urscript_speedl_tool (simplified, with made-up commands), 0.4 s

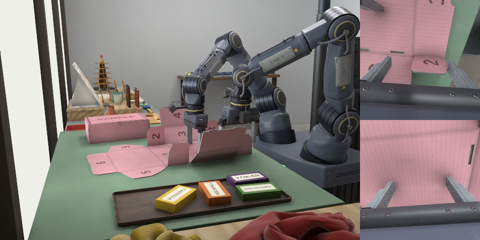R 49 362 1241, 0 100 0, -36 0 93, 100. L 189 320 1133, -4 99 10, 93 0 36, 110. Base. Camera 377, 0 21 98, 100 2 0

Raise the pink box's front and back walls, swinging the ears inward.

right: speedl(in_tool([0.000, 0.000, 0.000, 0.00, 0.00, 0.00]), a=5)
right: rq_move(23)
left: speedl(in_tool([0.009, -0.093, -0.084, 0.00, 0.00, 0.00]), a=5)
left: rq_move(1)
set_base([0.000, 0.000, 0.000])
